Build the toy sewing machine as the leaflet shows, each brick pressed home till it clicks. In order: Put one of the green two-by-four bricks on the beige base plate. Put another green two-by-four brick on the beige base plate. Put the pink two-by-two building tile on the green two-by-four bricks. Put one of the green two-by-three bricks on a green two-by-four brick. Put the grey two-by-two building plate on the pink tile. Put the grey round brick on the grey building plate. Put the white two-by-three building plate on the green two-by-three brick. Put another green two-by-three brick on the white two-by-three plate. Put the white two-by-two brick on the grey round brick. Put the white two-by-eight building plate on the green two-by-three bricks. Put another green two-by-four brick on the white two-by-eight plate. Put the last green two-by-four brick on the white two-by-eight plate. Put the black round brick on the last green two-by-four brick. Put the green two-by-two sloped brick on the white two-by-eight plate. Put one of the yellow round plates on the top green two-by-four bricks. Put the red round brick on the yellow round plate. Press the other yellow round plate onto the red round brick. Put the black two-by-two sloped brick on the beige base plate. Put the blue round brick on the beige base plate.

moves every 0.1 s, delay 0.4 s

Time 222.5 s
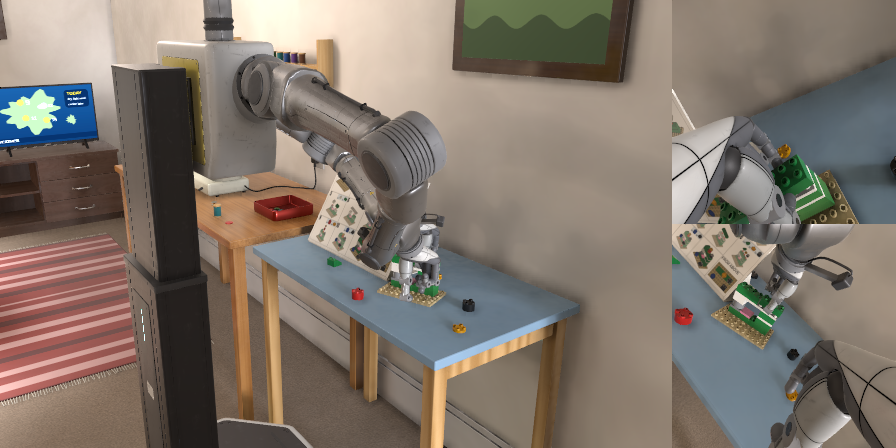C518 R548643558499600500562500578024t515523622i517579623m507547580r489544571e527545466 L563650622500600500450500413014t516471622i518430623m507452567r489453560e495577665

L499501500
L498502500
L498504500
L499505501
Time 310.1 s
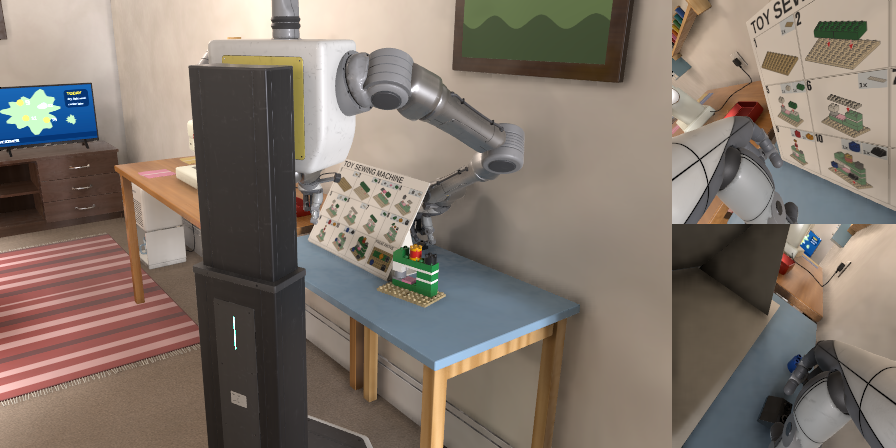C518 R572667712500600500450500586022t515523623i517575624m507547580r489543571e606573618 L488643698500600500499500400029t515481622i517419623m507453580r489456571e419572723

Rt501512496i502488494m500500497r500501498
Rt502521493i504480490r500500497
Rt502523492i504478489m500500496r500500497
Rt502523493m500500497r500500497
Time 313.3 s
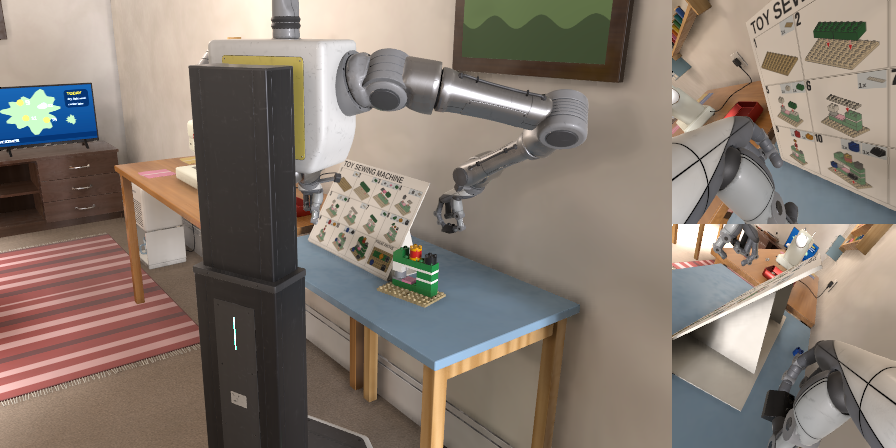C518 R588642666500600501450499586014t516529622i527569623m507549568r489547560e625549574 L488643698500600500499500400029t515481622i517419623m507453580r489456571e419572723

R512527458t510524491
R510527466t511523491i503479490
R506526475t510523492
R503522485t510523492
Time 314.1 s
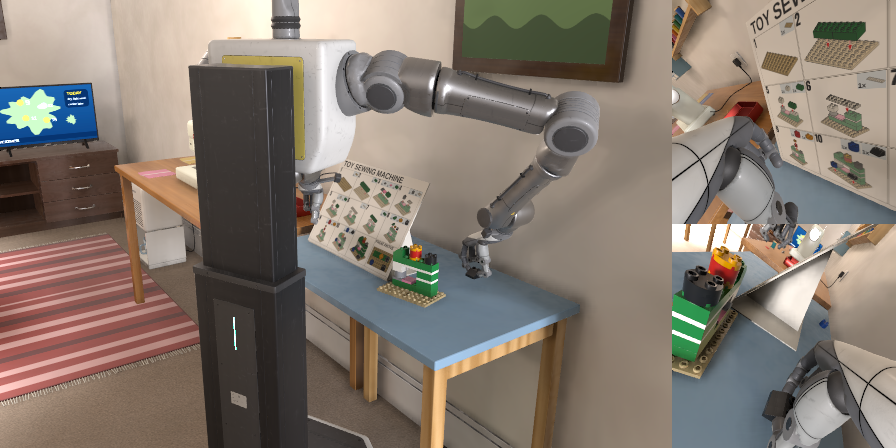C518 R598662632500600501450499586014t516529622i519570623m507549568r489547560e622548554 L488643698500600500499500400029t515481622i517419623m507453580r489456571e419572723

Rt510523492
Rt510523492
R498502500t510523492
R498506500t510523492
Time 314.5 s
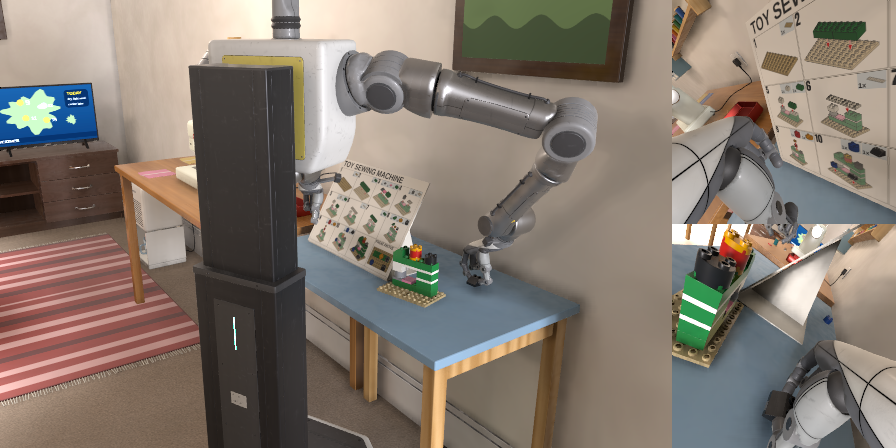C518 R599666632500600501450499586014t516529622i519570623m507549568r489547560e622551554 L488643698500600500499500400029t515481622i517419623m507453580r489456571e419572723

R499508500t510523492
R499507499t510523492
R499505500t510523492
Rt510523492
Rt510523492
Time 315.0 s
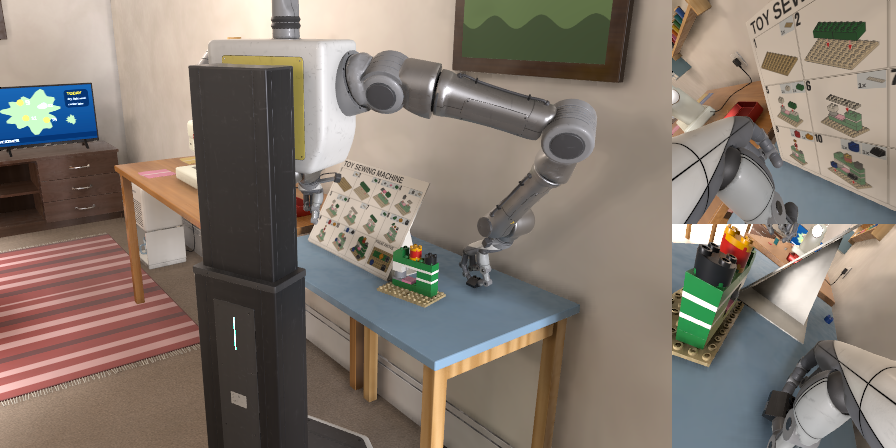C518 R599667632500600501450499586014t516529622i519570623m507549568r489547560e622552554 L488643698500600500499500400029t515481622i517419623m507453580r489456571e419572723

Rt510523492
Rt510523492
Rt506512497i501489496
Rt500500501i500499500
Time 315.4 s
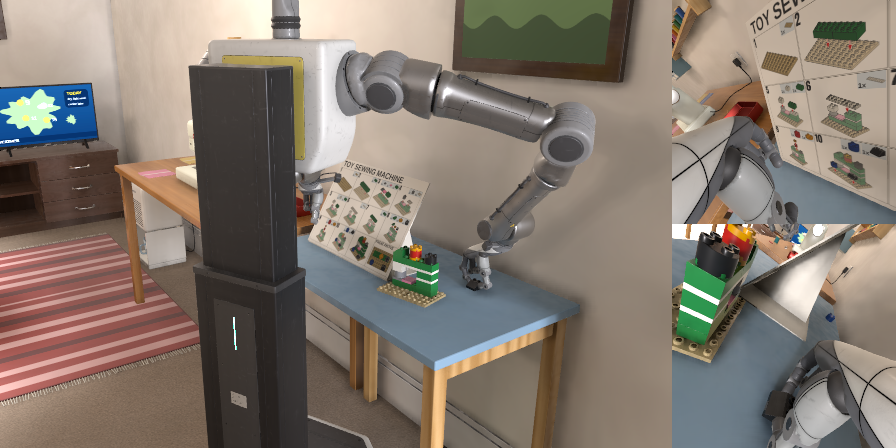C518 R599669632500600501450499586014t516529622i519570623m507549568r489547560e621553555 L488643698500600500499500400029t515481622i517419623m507453580r489456571e419572723

R499499500t500499500i500501500
hold
Rt500500499i500500499
Rt500499500i500500499
Rt499495500i499504500m500500501
Rt499491500i499510500m500499505r500498505
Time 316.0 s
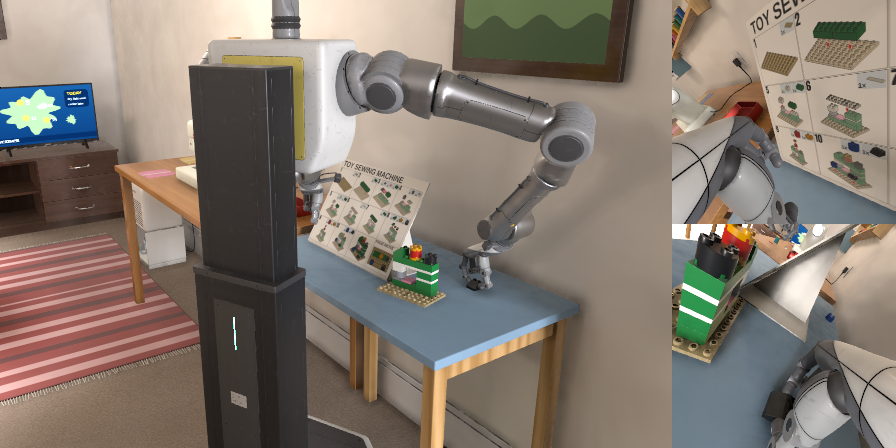C518 R599669632500600501450499586017t516527623i518572624m507549568r489547560e621553555 L488643698500600500499500400029t515481622i517419623m507453580r489456571e419572723

R498496500i499510500m500499506r500497507
R498489500t500497500i499506500m500500506r500497507
R497479499501500497500i499501500m500500506r500499506
R497470499504500493500m500499506r500500504
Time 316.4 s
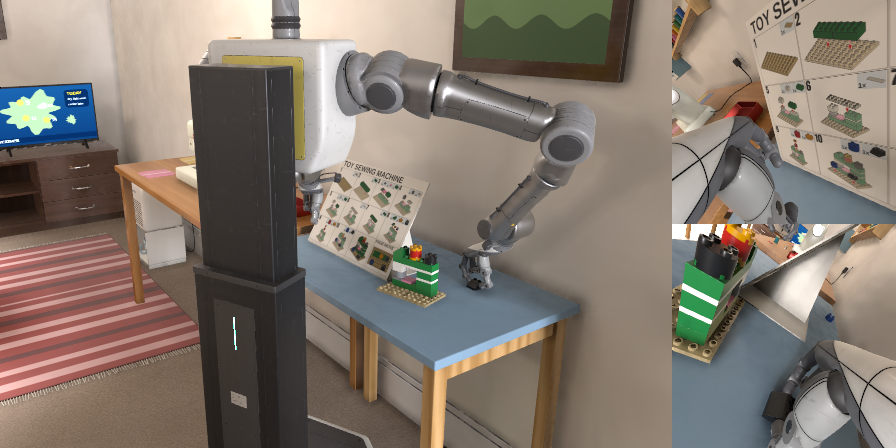C518 R599669632500600501450499586021t515524622i518574624m507549568r489547560e621553555 L488643698500600500499500400029t515481622i517419623m507453580r489456571e419572723

R496465498506500489500r500500503
R497465498507500488500
R498470499506500489500m500500501
R499476500505500491500
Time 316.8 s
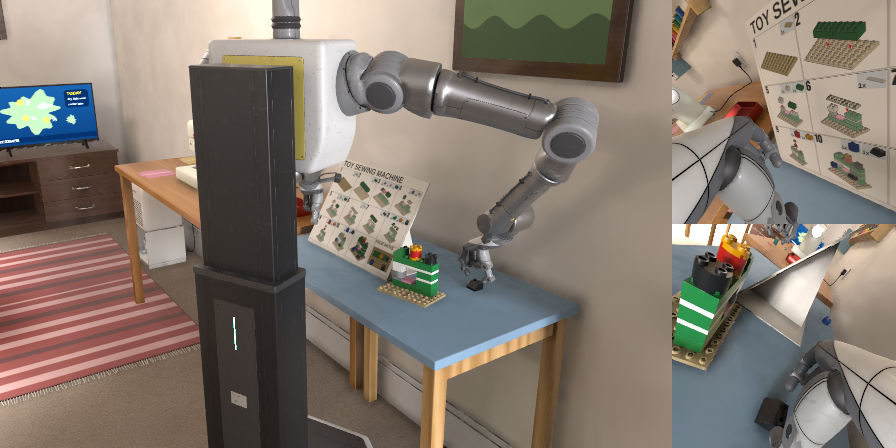C518 R598663632502600501450500586030t515519622i517582624m507548576r489543569e621551552 L488643698500600500499500400029t515481622i517419623m507453580r489456571e419572723

R498486501504500493500
R498497501504500495500
R498509501504500494500
R498521501505500492500
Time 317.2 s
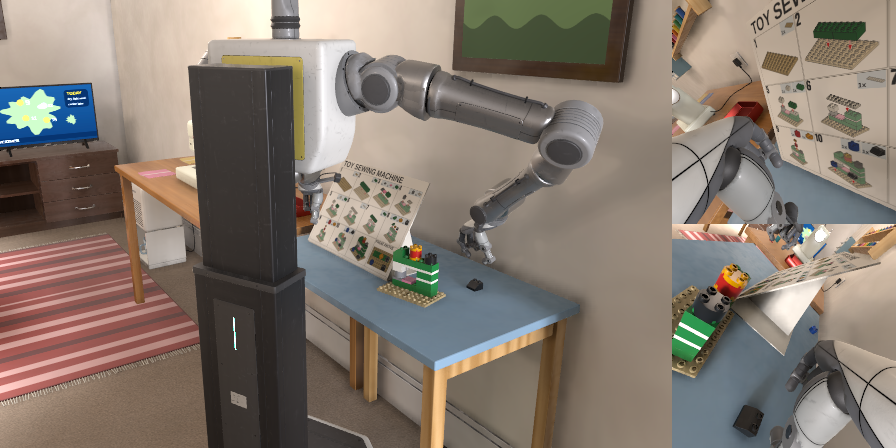C518 R599649632518598510450501586029t515520622i516582624m507547580r489543571e616551537 L488643698500600500499500400029t515481622i517419623m507453580r489456571e419572723

R498527500505500491500
R497528500505500491500
R498523499504500493500
R498517499503500495500
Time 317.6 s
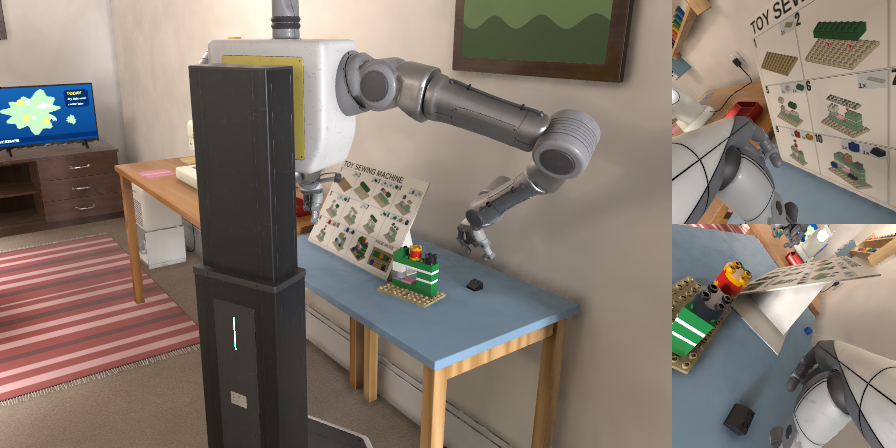C518 R599649632526595515450500587029t515520622i516582624m507547580r489543571e612554531 L488643698500600500499500400029t515481622i517419623m507453580r489456571e419572723

R498510499
R498505500
hold
hold
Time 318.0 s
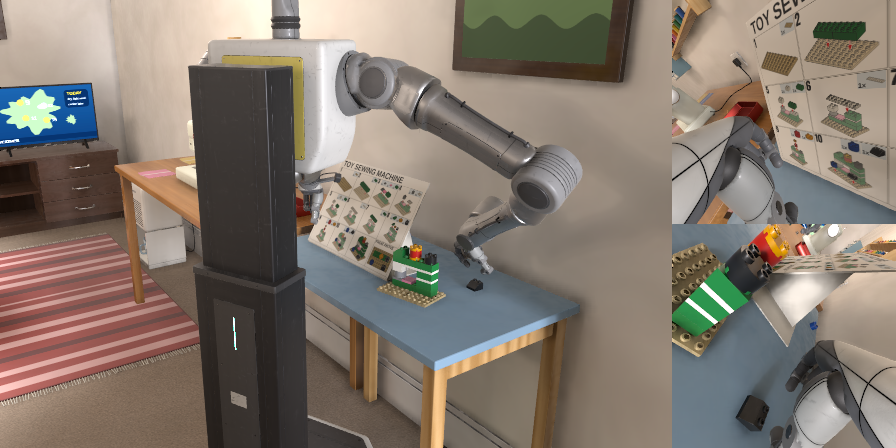C518 R599659632536591520450500587029t515520622i516582624m507547580r489543571e603570527 L488643698500600500499500400029t515481622i517419623m507453580r489456571e419572723

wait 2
R500507500500499500500t500501500i500498500
R502513500t501504500i501495500
R502517500500499500500
R501517500500499500500i501495500
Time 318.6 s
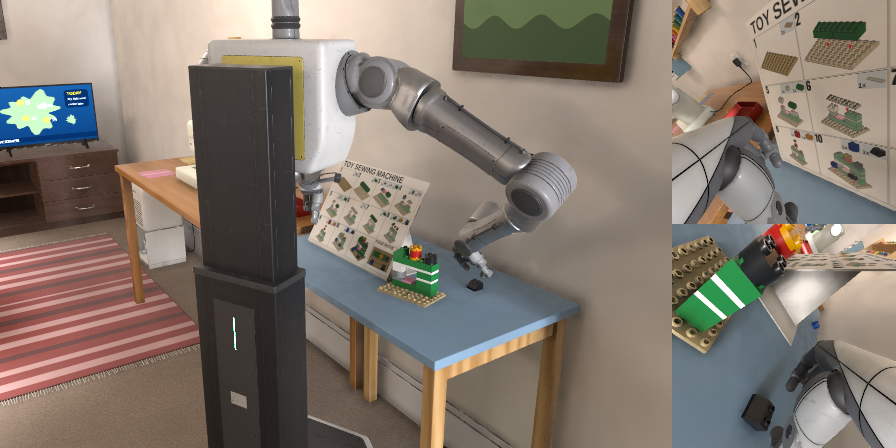C518 R598661633537590521450500586029t515520622i516582624m507547580r489543571e600573526 L488643698500600500499500400029t515481622i517419623m507453580r489456571e419572723

R500514500t501504500i501495500
R499510500i500495500
Rt501504500i500495500
Rt501505500i500495500
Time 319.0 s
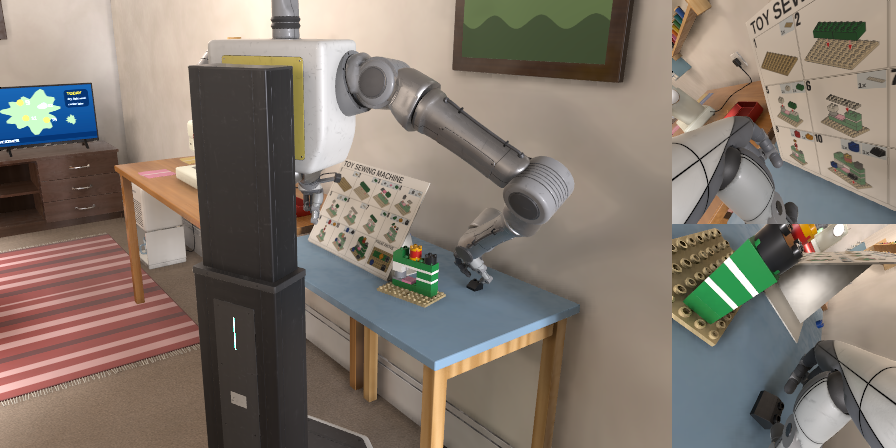C518 R599666633536591522449500586023t515523622i517577624m507547580r489543571e600575527 L488643698500600500499500400029t515481622i517419623m507453580r489456571e419572723

Rt500501500i500499500
Rt500508498i501492497m500500499r500500499
Rt501516495i503484492m500500496r500500497
Rt502523492i504478489
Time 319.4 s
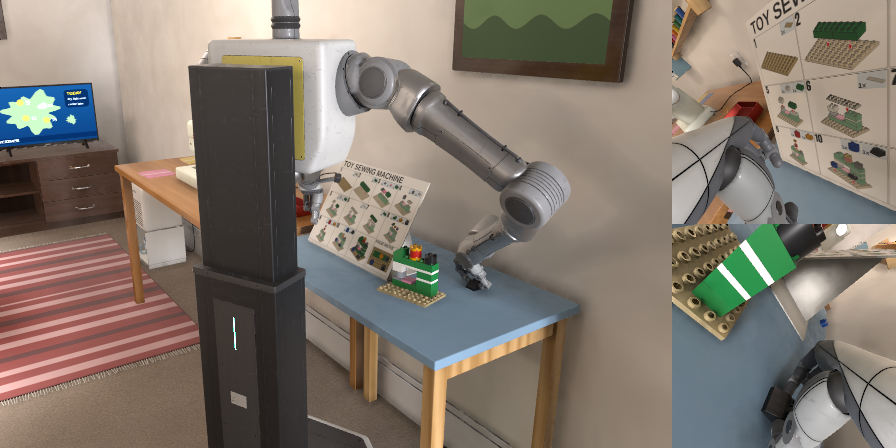C518 R599669633536591522448500586017t516527622i518572624m507547580r489543571e599578528 L488643698500600500499500400029t515481622i517419623m507453580r489456571e419572723

R499499500t502522493m500500497r500500497
R499492500t502523493i504478490m500500497r500500497
R498483499t502523493m500500497r500500497
R497470497501500501500t502523493m500500497r500500497
R494461493502499501500t502522493m500500497r500501497
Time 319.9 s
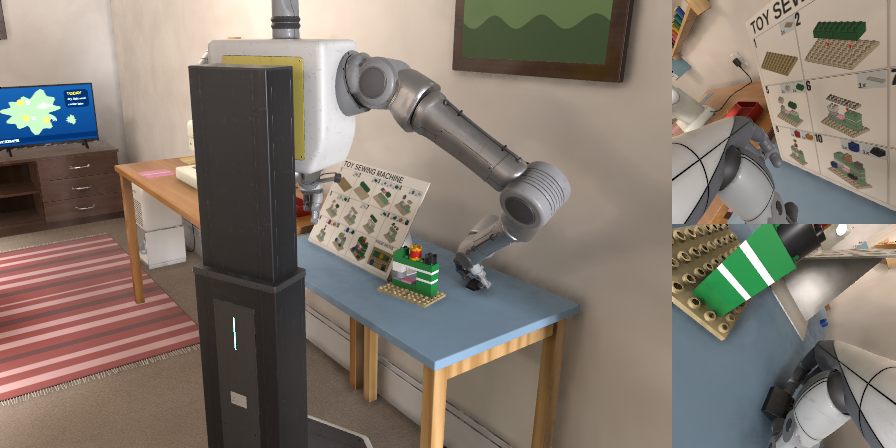C518 R599669633536591522448500586014t516528622i518570623m507547577r489543569e599578528 L488643698500600500499500400029t515481622i517419623m507453580r489456571e419572723

R488455485503498502500t502522492m500500497r500501497
R480456477503497502500t502522492m500500497r500501497
R473462469503496502500t502523492m500500497r500501498
R468469464503495502500t502522493m500501498
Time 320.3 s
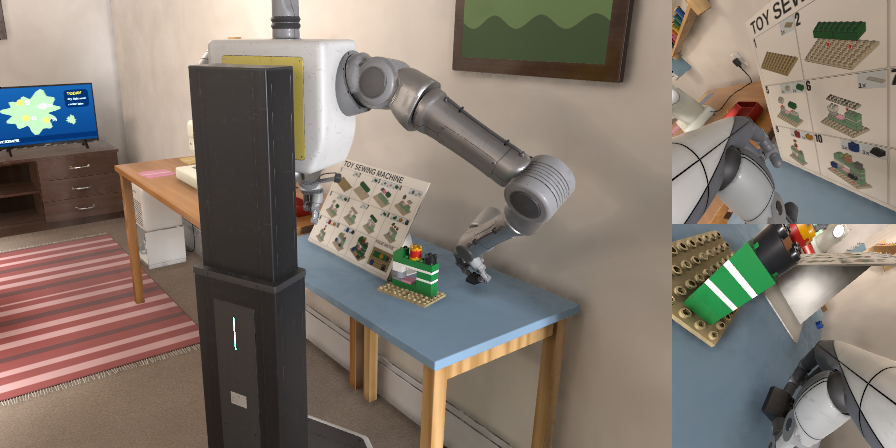C518 R599662632536591522448500586014t516529622i518570623m507547573r489543565e601573526 L488643698500600500499500400029t515481622i517419623m507453580r489456571e419572723

R464476461502494501500t502522493m500501498r500502499
R463482460502494501500t502522493m500501499
R463489463501494500500t502523492
R463496468500494499500t502523492
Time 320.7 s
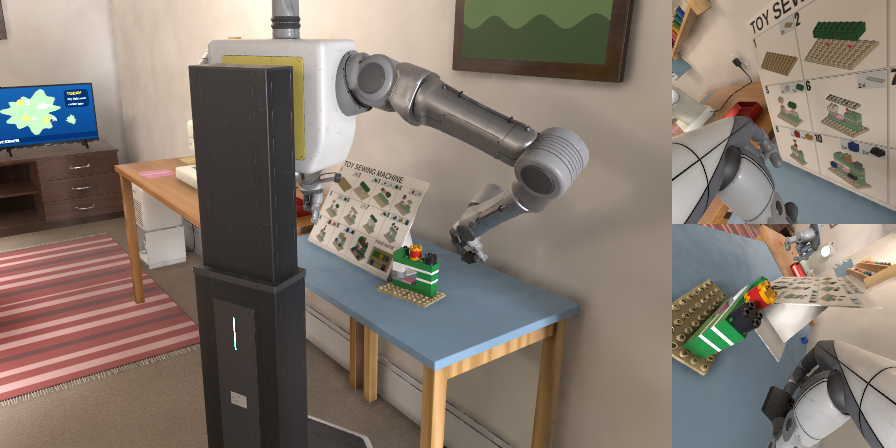C518 R592645624533591527445495584014t516529622i518570623m507547570r489545562e600559516 L488643698500600500499500400029t515481622i517419623m507453580r489456571e419572723

R466506477499495499500t502522492
R470515487498496499500t502522492
R476527499498496498500t502522493
R480536509497496498500t502522493
